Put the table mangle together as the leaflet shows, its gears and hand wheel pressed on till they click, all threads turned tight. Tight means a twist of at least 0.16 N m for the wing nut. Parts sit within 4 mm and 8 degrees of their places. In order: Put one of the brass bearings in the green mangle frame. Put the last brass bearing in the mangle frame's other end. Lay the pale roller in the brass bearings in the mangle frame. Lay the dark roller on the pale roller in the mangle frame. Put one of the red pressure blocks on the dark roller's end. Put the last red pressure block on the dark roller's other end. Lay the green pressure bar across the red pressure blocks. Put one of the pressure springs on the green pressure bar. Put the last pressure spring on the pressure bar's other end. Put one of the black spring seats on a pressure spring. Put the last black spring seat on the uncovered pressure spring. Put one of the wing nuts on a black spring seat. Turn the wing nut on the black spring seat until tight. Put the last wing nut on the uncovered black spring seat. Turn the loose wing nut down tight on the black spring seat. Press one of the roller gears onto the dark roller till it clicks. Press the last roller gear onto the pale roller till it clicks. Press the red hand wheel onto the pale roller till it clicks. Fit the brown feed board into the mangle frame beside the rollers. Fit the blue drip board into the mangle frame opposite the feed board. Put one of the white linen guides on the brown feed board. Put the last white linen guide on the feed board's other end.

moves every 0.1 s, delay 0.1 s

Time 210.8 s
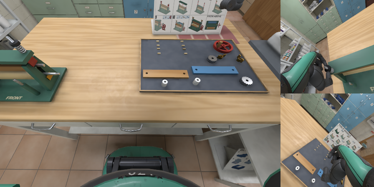C559 R543525322500600500483500599018t516523607i517570607m506543574r490540566l479539560e617510262 L342549316499600504525504403010t517471607i518436608m506456567r490458559l479459553e373520212 E500546

Lt500503500i500498500
Lt500503500i500498500
Lt499504500i499495499m500500501r500500501l500500501
Lm500500504r500501503
Lt500501500m500500505r500501505l500501502
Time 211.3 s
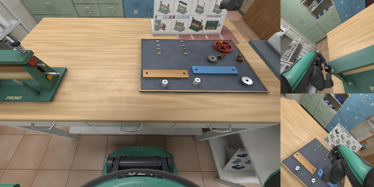C559 R543525322500600500483500599018t516523607i517570607m506543574r490540566l479539560e617510262 L342549315499600504525504403017t517476607i517432608m506456568r490458560l479459554e373520212 E500546

Li500499500m500500505r500501505
L500498500r500501503l500500502
L500488500m500500502r500500502l500500502
L500476500
L501467499l500500502
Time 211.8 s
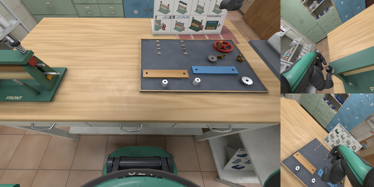C559 R543525322500600500483500599018t516523607i517570607m506543574r490540566l479539560e617510262 L342546316499600504525505403018t517476607i517430607m506457574r490460565l478460557e373520212 E500546

L501464499
L500470500
L500479500l500500501
L500489500
Ll501501501
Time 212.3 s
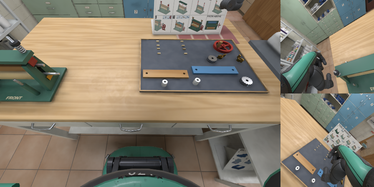C559 R543525322500600500483500599018t516523607i517570607m506543574r490540566l479539560e617510262 L342532316499600504525505403018t517476607i517430607m506457574r490459566l478460559e372521218 E500546

L500499500
hold
Ri500500501
Rt501498504i499503506m500500504
Rt501489513i500514515m499504522
Rt500476517i501527516m499525542
Rt499469512i506529510m500549544
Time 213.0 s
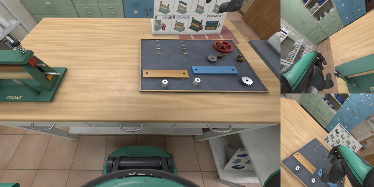C559 R543525322500600500483500599030t517517616i516580619m506544588r490540566l479539560e617510262 L342531316499600504525505403018t517476607i517430607m506457574r490460566l479461560e372521219 E500546

Ri506520502m501557528
Rt498488499i505507499m501540509
Rt499495498i503502499m501519500
Rt499497499
hold
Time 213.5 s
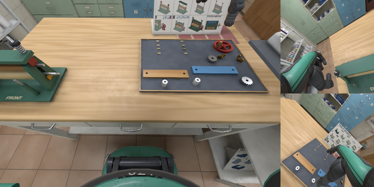C559 R543525322500600500483500599096t515489623i523602626m506605625r490540566l479539560e617510262 L342531316499600504525505403018t517476607i517430607m506457574r490460566l479461560e372521219 E500546

Rm500501500
hold
R503502502t500510502i500498500m500495501
R512509506t500516502i500493500m500489500
R521516512t500516501i500492499m500488500
R530523517500499500500t500511500m500489500
R535527520t500510500i500493499m500488500
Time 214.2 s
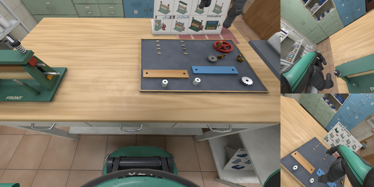C559 R547528325500600500483500599079t515501625i523594626m506596625r490540566l479539560e619513259 L342531316499600504525505403018t517476607i517430607m506457574r490460566l479461560e372521219 E500546

R537529521501499500500t500512500i500489500m500488500
R537528522t500513500i500487500m500488500
R537528522t500510500i500488500m500488500
R538529522t500509500i500488500m500488500
R538529521501499500500t500508500i500489500m500489500
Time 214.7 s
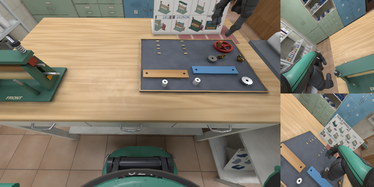C559 R566543336500600500482500598046t515518625i523579625m506578625r490540566l479539560e624521250 L342531316499600504525505403018t517476607i517430607m506457574r490460566l479461560e372521219 E500546

R537529522t500503499i500498499m500498499
R537528522t500499500i500499500m500499500
R537529521t500499500m500499500
R537529521501499499500t500504499i500497500m500496500
R536528521t500501500i500499500m500499500
